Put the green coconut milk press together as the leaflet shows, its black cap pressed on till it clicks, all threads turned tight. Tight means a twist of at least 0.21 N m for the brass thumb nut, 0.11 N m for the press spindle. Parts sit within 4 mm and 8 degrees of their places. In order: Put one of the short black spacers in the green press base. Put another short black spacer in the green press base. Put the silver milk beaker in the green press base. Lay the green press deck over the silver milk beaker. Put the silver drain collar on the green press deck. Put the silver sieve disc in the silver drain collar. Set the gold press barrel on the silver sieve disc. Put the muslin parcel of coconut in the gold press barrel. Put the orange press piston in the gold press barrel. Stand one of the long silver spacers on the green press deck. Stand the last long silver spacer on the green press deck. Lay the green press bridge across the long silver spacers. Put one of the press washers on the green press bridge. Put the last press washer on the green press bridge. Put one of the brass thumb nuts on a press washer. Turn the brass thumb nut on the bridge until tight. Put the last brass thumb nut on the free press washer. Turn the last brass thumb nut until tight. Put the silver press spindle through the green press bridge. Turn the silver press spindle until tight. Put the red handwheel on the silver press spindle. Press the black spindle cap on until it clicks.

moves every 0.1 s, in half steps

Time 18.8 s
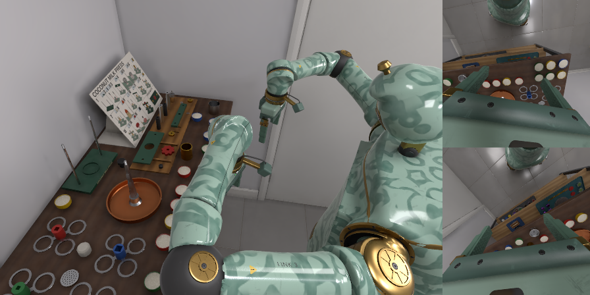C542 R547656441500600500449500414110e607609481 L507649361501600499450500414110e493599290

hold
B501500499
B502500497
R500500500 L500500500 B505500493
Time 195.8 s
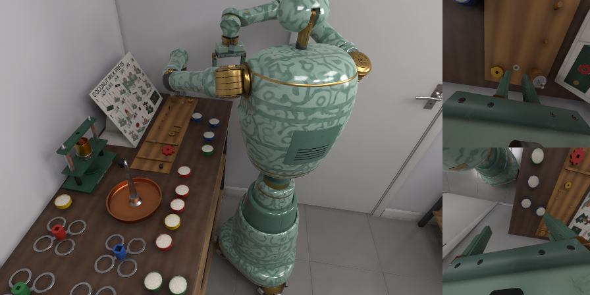C542 R513648532500600500403500474110e583586550 L454711583500600499402500520024e457647512

hold
L498498499
hold
hold
L501508498
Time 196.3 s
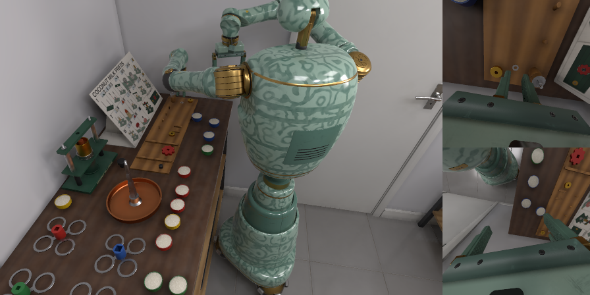C542 R513648532500600500403500474110e583586550 L454711583500600499402500520024e457647511

L501518498
L501532496
L501540496
L502540497
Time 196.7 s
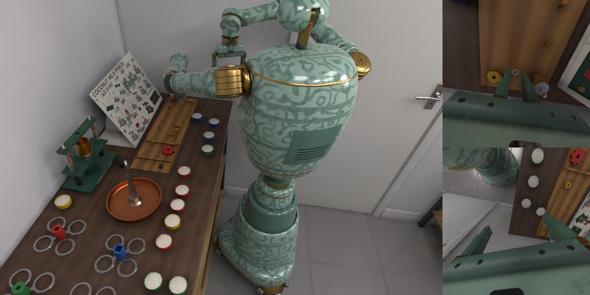C542 R513648532500600500403500474110e583586550 L454717582500600499402500520024e458650511

L501530498
L501518498500500500500
L501508498
L500502500
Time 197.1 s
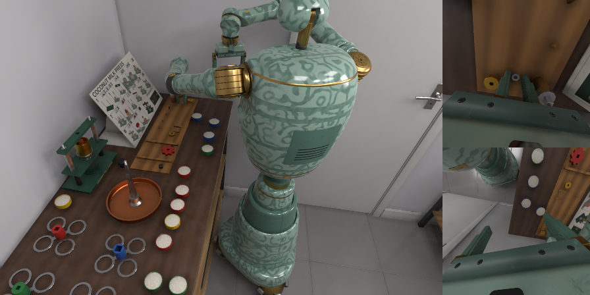C542 R513648532500600500403500474110e583586550 L454722582500600499402500520024e460652512

hold
hold
L500500500500500500476
hold
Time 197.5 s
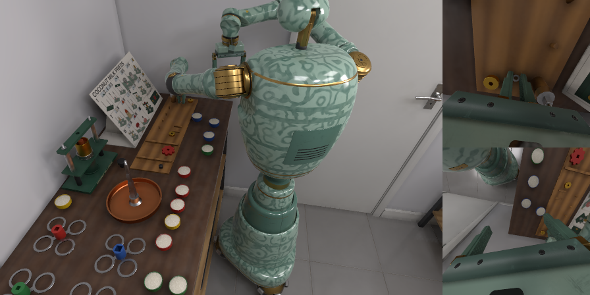C542 R513648532500600500403500474110e583586550 L454722582500600499402500520015e460652512

hold
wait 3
L501486498
L498468496
L489446484e466474482
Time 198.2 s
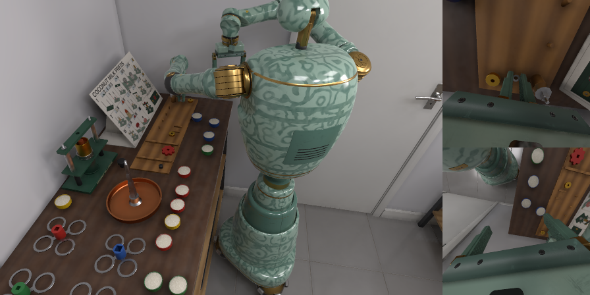C542 R513648532500600500403500474110e583586550 L454717582500600499402500520014e459651511

L479432469
L465432448
L453438431
L445442420
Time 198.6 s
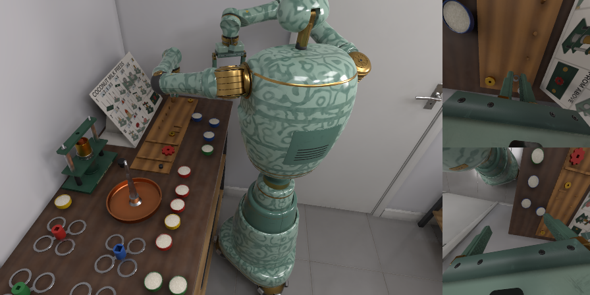C542 R513648532500600500403500474110e583586550 L446704570500600500402500520014e447644500

L442444418
L444446416
L444446416
L442446418
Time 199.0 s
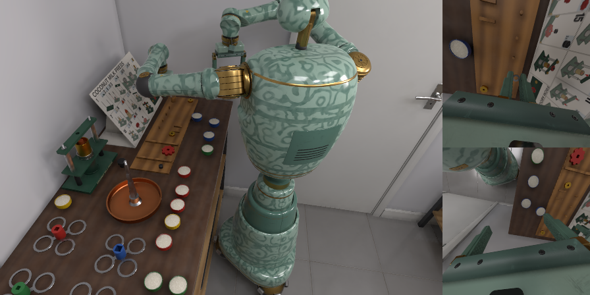C542 R513648532500600500403500474110e583586550 L435694555500600500402500520014e438637483

L442446418
L444446416
L444446416
L442446418
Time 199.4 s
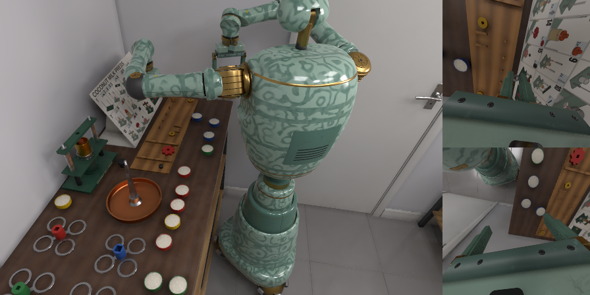C542 R513648532500600500403500474110e583586550 L422681536500600500402500520014e434629466

L442446418
L442446418
L442446418
L444446419
